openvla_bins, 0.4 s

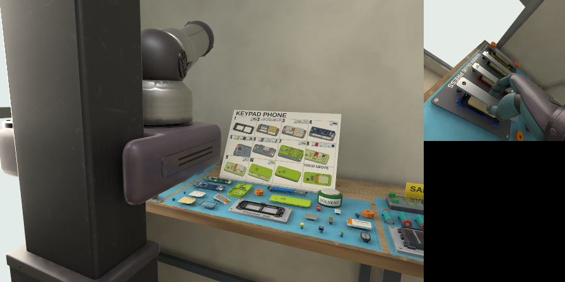R -381 77 1054, -2 99 17, -90 -9 43, 19, tips 15 29 125, 24 63 125, 7 63 125, -10 43 56, -22 42 51. Base. Camera 1130, 2 -99 -17

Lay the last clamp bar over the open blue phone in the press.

128 134 129 128 130 128 10 128 128 128 128 128 128 128 128 128 128 128 128 128 128 128 128 128 128
